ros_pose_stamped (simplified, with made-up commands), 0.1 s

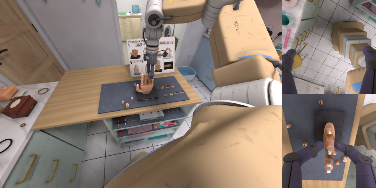R 405 -399 184, 0 0 -100, -87 50 0, 22, tips 0 -18 146, 0 20 146. L 305 298 336, 0 0 -100, 0 -100 0, 126, tips 0 75 146, 0 -74 147. Base. Head -40 48. Camera 80 -52 537, 51 -43 -74, -65 -76 0
right_pose: {position: {x: 0.4047, y: -0.3988, z: 0.1843}, orientation: {x: 0.501, y: -0.865, z: -0.002, w: 0.000}}
right_gripper: {position: 0.0216}
right_thumb: {thumb_x: 0.0000, thumb_y: -0.0183, thumb_z: 0.1456}
right_index: {index_x: 0.0000, index_y: 0.0199, index_z: 0.1464}
left_pose: {position: {x: 0.3051, y: 0.2984, z: 0.3361}, orientation: {x: -1.000, y: 0.000, z: 0.001, w: 0.001}}
left_gripper: {position: 0.1261}
left_thumb: {thumb_x: 0.0000, thumb_y: 0.0746, thumb_z: 0.1460}
left_index: {index_x: 0.0000, index_y: -0.0740, index_z: 0.1466}
base: {forward: 0.0000, left: 0.0000, turn_left: 0.000}
head: {pan: -0.703, tilt: 0.835}

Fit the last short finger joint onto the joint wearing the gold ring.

right_pose: {position: {x: 0.4047, y: -0.3988, z: 0.1844}, orientation: {x: 0.501, y: -0.866, z: -0.002, w: 0.000}}
right_gripper: {position: 0.0343}
right_thumb: {thumb_x: 0.0000, thumb_y: -0.0253, thumb_z: 0.1456}
right_index: {index_x: 0.0000, index_y: 0.0257, index_z: 0.1465}
left_pose: {position: {x: 0.3049, y: 0.2984, z: 0.3362}, orientation: {x: -1.000, y: 0.000, z: 0.001, w: 0.001}}
base: {forward: 0.0000, left: 0.0001, turn_left: 0.000}
